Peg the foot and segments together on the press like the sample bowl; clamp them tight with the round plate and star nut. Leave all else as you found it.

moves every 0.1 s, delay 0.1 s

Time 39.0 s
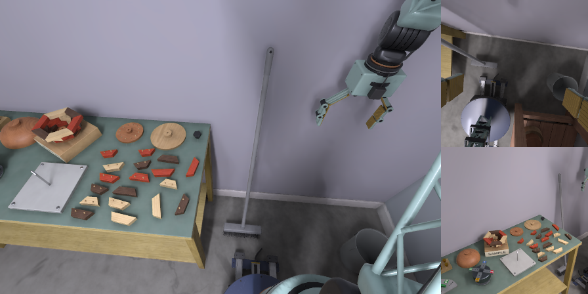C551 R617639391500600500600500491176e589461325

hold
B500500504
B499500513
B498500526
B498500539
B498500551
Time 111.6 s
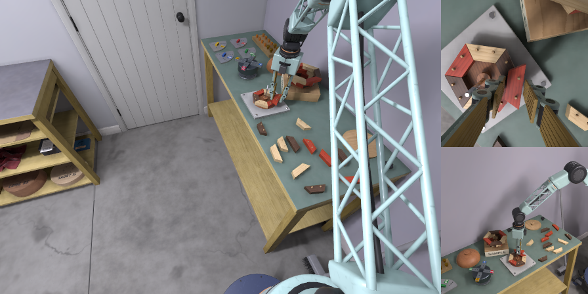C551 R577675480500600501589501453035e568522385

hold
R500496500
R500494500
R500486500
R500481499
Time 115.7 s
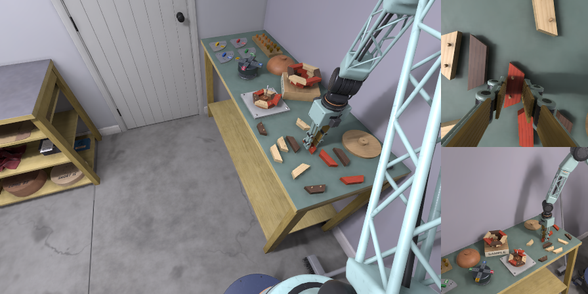C551 R608687408500600500597500525029e593495362

R500496500
R500492500
R500484500
R500476501
R497471504499501500500
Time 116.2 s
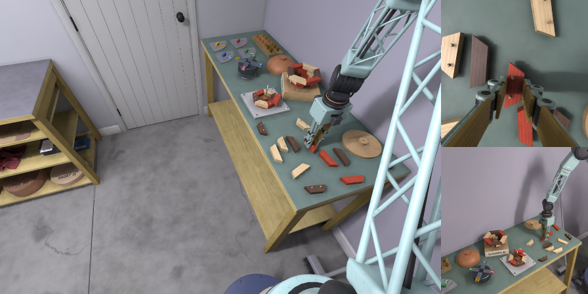C551 R608684408500600500597500525029e593492360

R492472511499503500500
R484473524499506500500
R476472536500508500500
R470472545500510500500
R467472550500512501500
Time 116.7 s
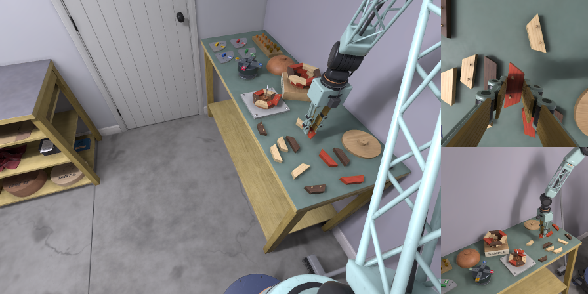C551 R601668418500600500599500517029e584484355

R465472552501512501500
R465474552502512501500
R465481551502512501500
R465489551501512501500
R465497553502512501500
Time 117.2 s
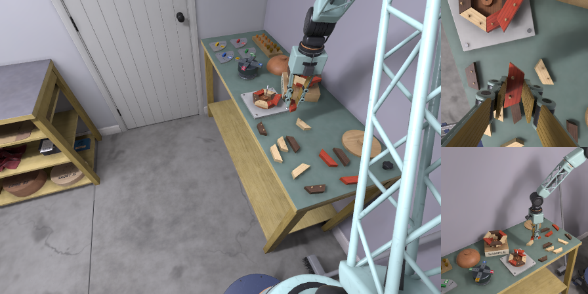C551 R583653445501600499600499493029e570488361

R465500552502512500500
R465502552503512500500
R465502552503512501500
R466502552503512501500
R467504551502512501500
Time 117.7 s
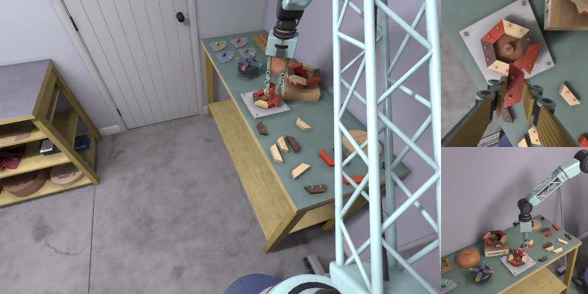C551 R563651474501600498595499470029e559505375

R470510544502510501500
R477516536503508500500
R486523523503505501500
R493527511503502501500
R499528504
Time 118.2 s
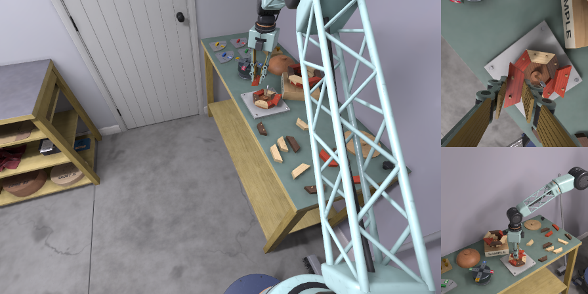C551 R549657494501600498589498454029e551527388

R500524501
R501518500
R501509500
R501502500
hold
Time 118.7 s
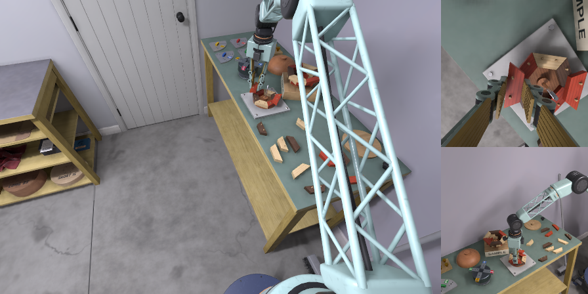C551 R548668496500600500589500454029e551531390

hold
R500500500
hold
R500503499
R501507499
R502510499
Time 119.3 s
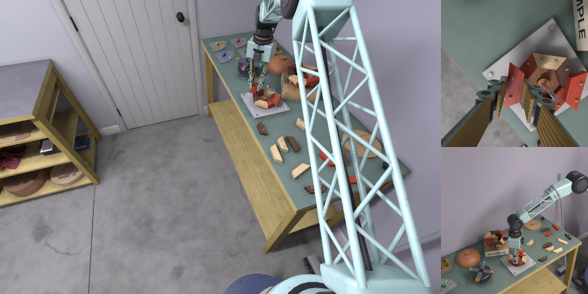C551 R548669495500600500589500454029e551532390

R502511499
R502509499
R501508500
R500507500
R500507500
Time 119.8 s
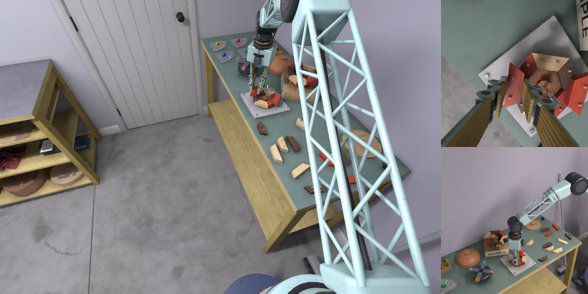C551 R549674495500600500589500454029e551534391

R500508500
R500509500
R500507500
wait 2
R500504500
R500500500500500500510
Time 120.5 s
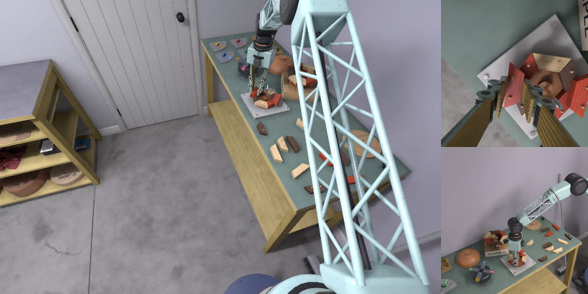C551 R549675495500600500589500454029e551535391

R500500500500500500505
hold
hold
hold
R500499500
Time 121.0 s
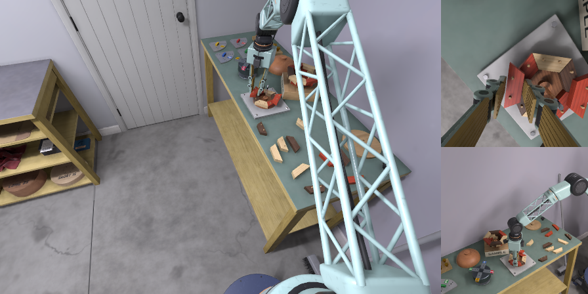C551 R549675495500600500589500454034e551535391

R500498500
R500493500
R500486500
R500472500
R500460499
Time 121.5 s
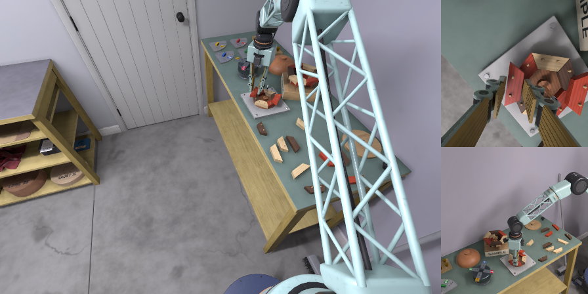C551 R549672495500600500589500454034e551533390

R501458494499499500500
R504467487499497500500
R508482474499495500500
R512493460499492500500
R514498451499490500500
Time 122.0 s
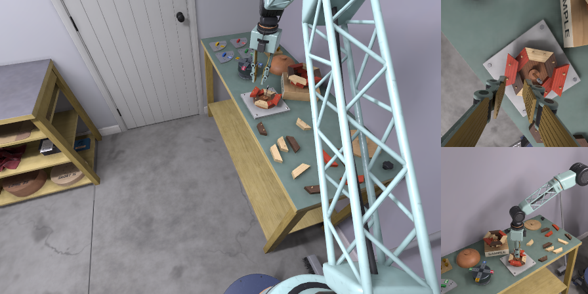C551 R552654487500600501591500459034e553512380

R516499445499489500500
R516499443499488500500
R517500442498488500500
R517502443497489500500
R517506444497489499500
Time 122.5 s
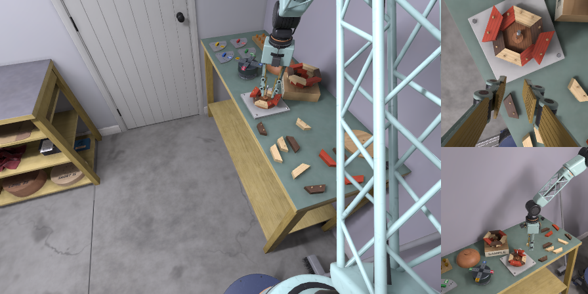C551 R560654459500600503598501478034e558493367

R517516443497488499500
R517526443497488500500
R516533444497489500500
R515535446498489499500
R514534452498490499500
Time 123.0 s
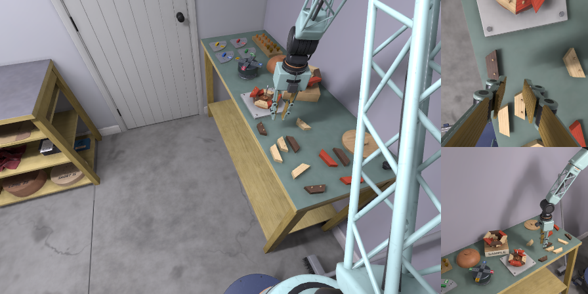C551 R569665428499600502600501500034e564484358

R511530462498492500500
R507522476498495500500
R504512489
R501505497
R500501499
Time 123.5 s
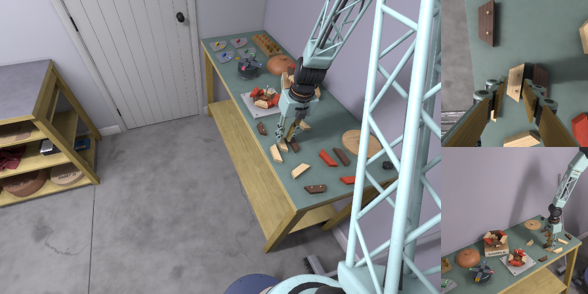C551 R574679410499600501599500513034e569487360

hold
hold
R500502501
R500504501
R500509501
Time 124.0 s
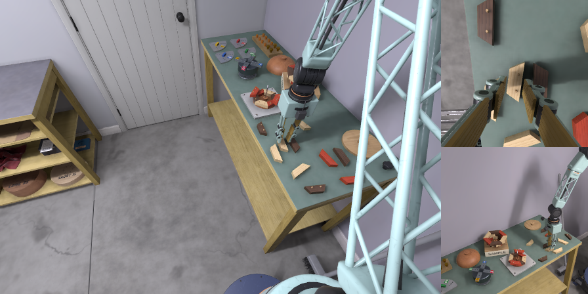C551 R574679410500600500599500513034e569487361

R500513500
R500515500500499500500
R500515499
R500510500
R500505500500500499486
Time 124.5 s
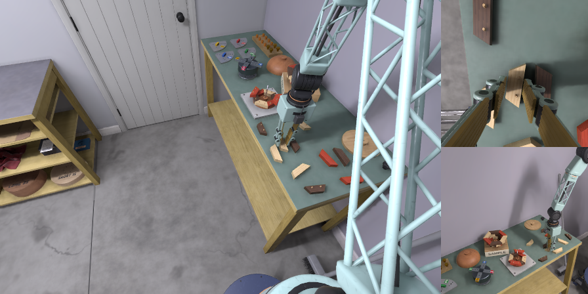C551 R574686410500600500599500513034e569492365

hold
hold
hold
R500500500
hold
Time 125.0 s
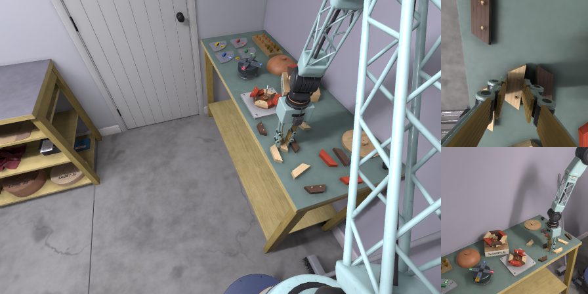C551 R574687410501600500599499514029e569493366

hold
R500497500
R500492500
R500484500
R500478501500501501500
R499474505500504501500
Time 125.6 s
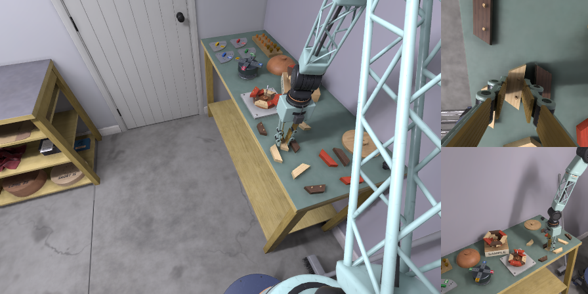C551 R574684410501600500599499513029e568491364

R498474511499508500500
R496474522499517500500
R494475533499526500500
R493480542500532500500
R492486547501535500500
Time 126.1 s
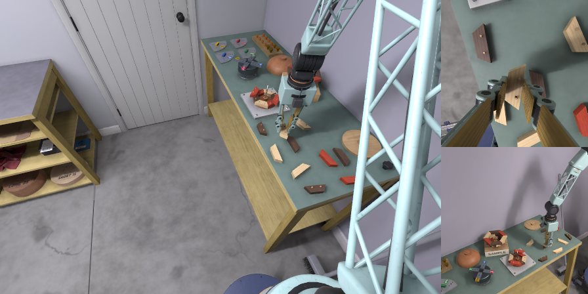C551 R572668422500600499598500481029e565485359

R492493548501536500500
R492499548502537500500
R492502549502537499500
R492501549502537499500
R492501548503536500500
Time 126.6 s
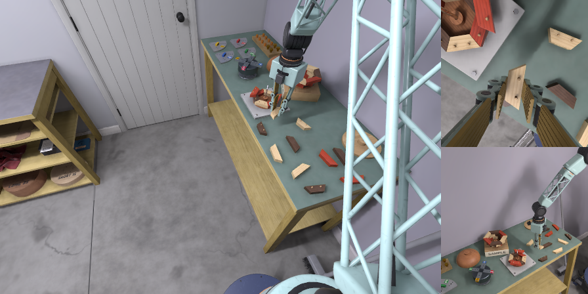C551 R568665445500600498567498426029e562494367

R492502546503535500500
R493504540503531500500
R494507533502525500500
R497508520503516500500
R499508510503508500500
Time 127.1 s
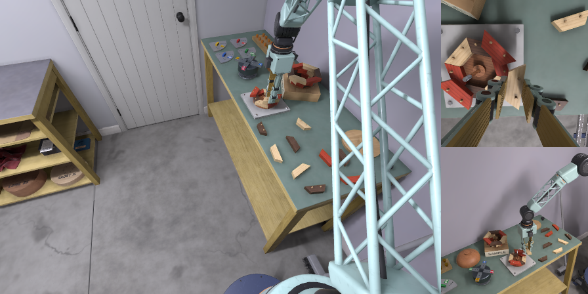C551 R564666468500600497512497401029e560509378

R500504503
hold
hold
hold
R500501500
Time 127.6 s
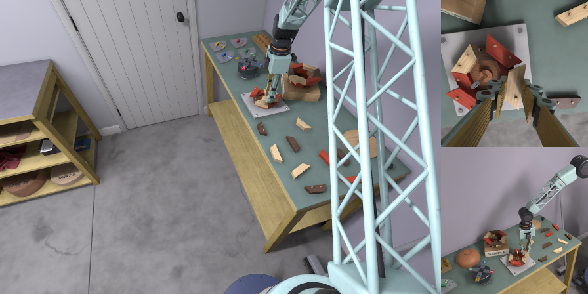C551 R564668471500600500505500400029e560510379

hold
R500501500
hold
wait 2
R501503500
R501507501
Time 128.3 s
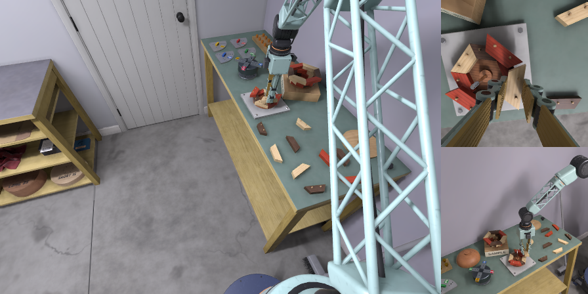C551 R564668471500600500505500400029e560511379

R501510502
R500511502
R500509502
R500507501
R500506500
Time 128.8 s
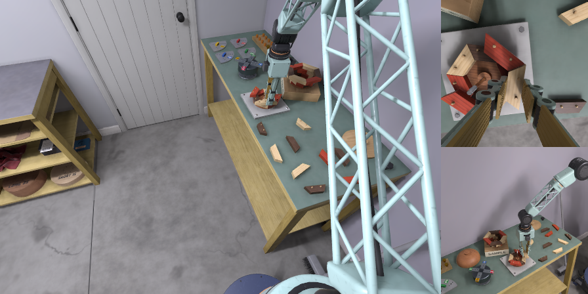C551 R564673472500600500505500400029e560514381

R500507500
R500509500
R500510500
R500509500
hold
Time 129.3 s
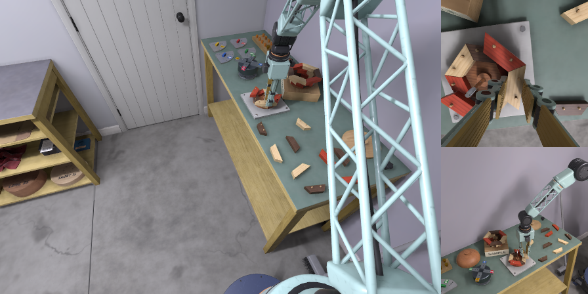C551 R564675472500600500505500400029e560515382

hold
R500505500
R500502500500500500510
R500501499500500500505
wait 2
R500500500
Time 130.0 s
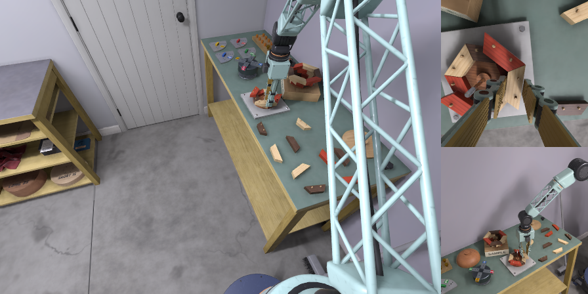C551 R564675472500600500505500400034e560515381

R500493500
R500485500
R501476499
R501473496
R504480485
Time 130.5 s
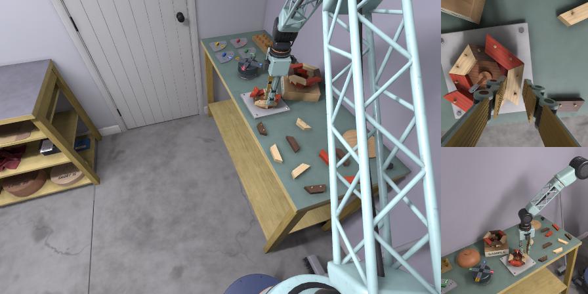C551 R564670472500600500505500400034e560511379

R508493473499500500506
R512499460499499500500
R514499448
R516498442499499500500
R517499441
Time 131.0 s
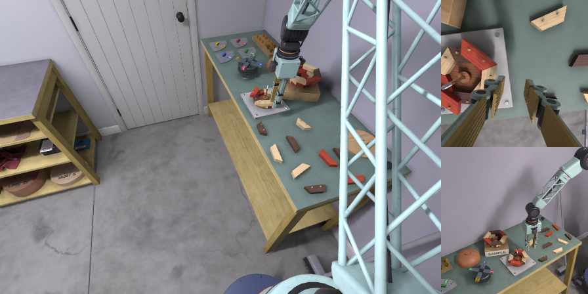C551 R569664454500600501506501400040e563497369

R517500440498499500500
R517500440
R517500441
R517500441497499500500
R517500440
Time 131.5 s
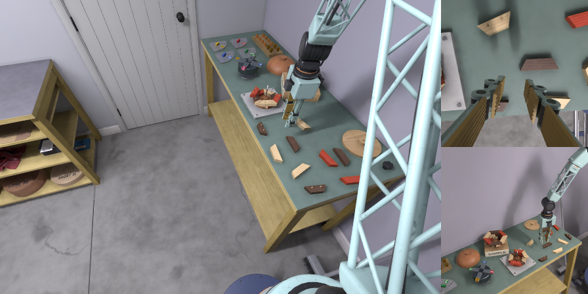C551 R579664418500600502507502400040e571479352

R517500440497499500500
R517500440
R517501441497499499500
R517505441
R517511441497499500500
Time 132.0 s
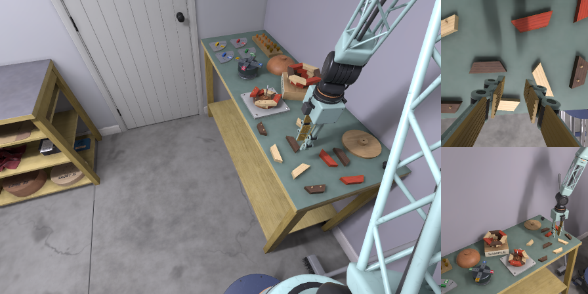C551 R588664388500600502509502400040e578471342

R517518441
R516523443498499500500
R513525451
R511523460
R506517475
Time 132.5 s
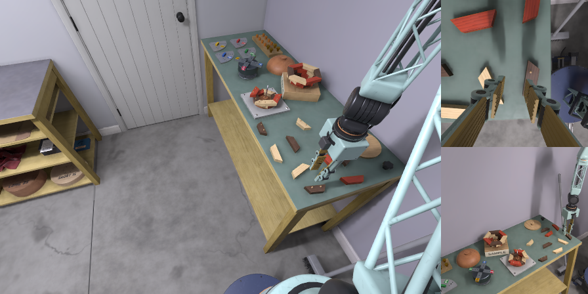C551 R597674357500600502511502401040e591472340

R502510488498499501500
R501505495
R501502499499500500500
hold
hold
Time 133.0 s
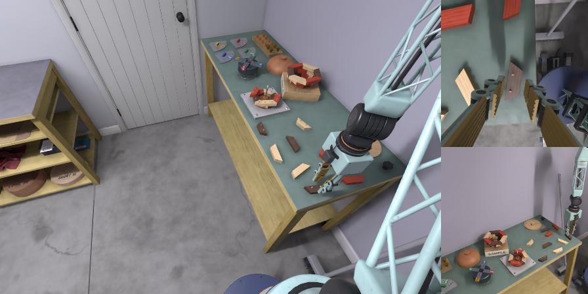C551 R599679350500600500511500401040e596476343

hold
hold
hold
hold
R500499500
hold
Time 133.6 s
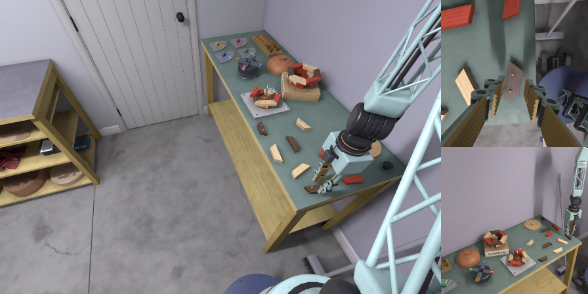C551 R599679350500600500511500401040e596476343

hold
hold
R499502500
R498504500
R499509500
R500514500
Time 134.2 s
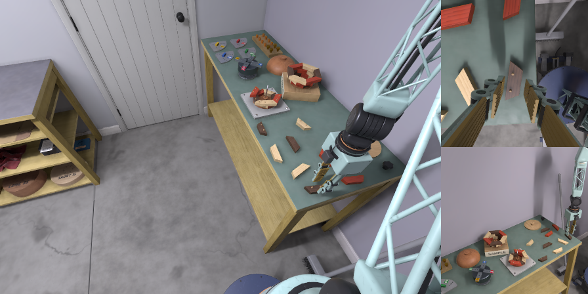C551 R599679350500600500511500401040e596477344

R500517501
R500515500
R500510499
R500505500500500500480
hold
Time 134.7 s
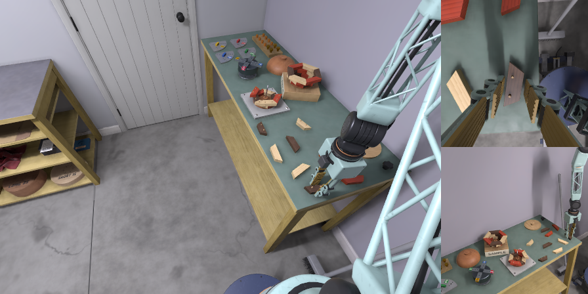C551 R599687350500600500511500401040e599484350

R500500500
hold
hold
hold
R500500500
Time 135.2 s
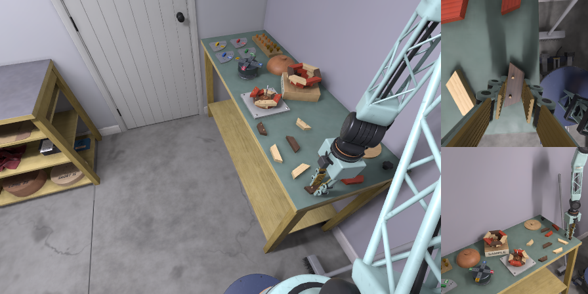C551 R599687350500600500511500401029e599485351

R500494500
R500486500
R499471501
R498460505500498500500
R494458513500494500500
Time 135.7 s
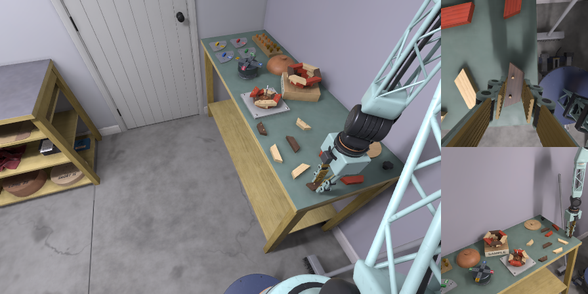C551 R598678350500600500511500401029e596478344

R491466524499489500500
R486480538499483500500
R482492549500479500500
R479499556500476501500
R477501558501474501500
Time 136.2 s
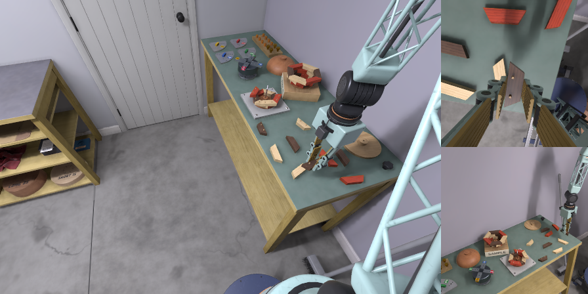C551 R591665369501600498540498408029e583467336

R477501558502474501500
R477501557503475501500
R478501557502475502500
R478501557502474502500
R478501558502474501500
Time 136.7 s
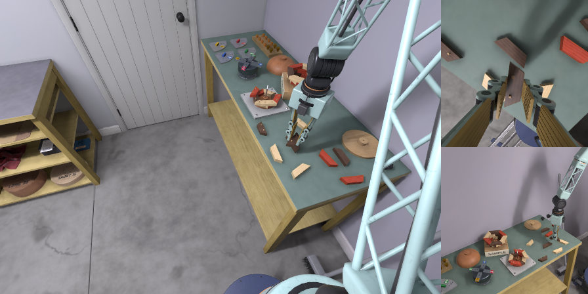C551 R579665401501600497579498438029e571475348

R478501557503474501500
R477501557503474501500
R478501557503475501500
R478501557503475501500
R479502558502474501500
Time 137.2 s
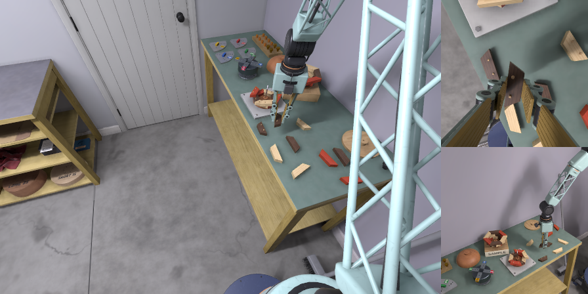C551 R566665435501600498599499488029e561489363

R478502558502474501500
R478502558503475501500
R478501557503475501500
R479502556503475501500
R482505549503478501500
